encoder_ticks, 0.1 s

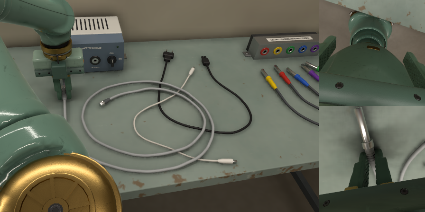R joints 121 -23 141 78 36 69 131, 567 -262 13, -8 0 -100, -7 -100 1, 12. L joints 149 20 -94 123 164 -94 124, 283 37 271, 0 0 -100, 0 -100 0, 110. Torso joints 266. Camera -55 -260 572, 66 -29 -70, -30 -95 10
3420,1784,3653,2941,2454,2830,3533,12,3741,2281,973,3445,3910,982,3454,110,266

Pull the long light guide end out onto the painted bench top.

3423,1782,3654,2946,2461,2823,3532,45,3741,2281,973,3445,3910,982,3454,110,266
